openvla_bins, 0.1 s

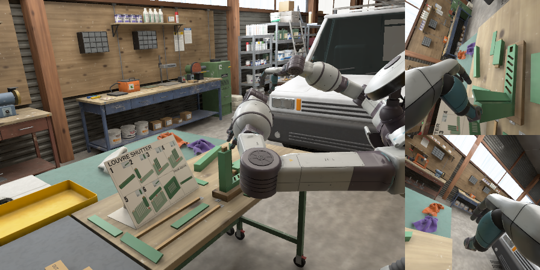R 384 -288 1807, -21 72 67, -50 -66 56, 57, tips 22 19 153, 29 96 155, 6 97 155. L 133 31 1390, -41 89 22, 9 28 -96, 48, tips 22 -10 152, 21 -104 152, 9 -54 92. Base. Camera 708, -6 -95 -30

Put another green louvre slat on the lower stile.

128 128 128 128 128 128 122 128 128 128 128 128 128 128 128 128 129 121 121 128 123 124 107 128 127 128 128 127 128 128 128 128 128 128 128
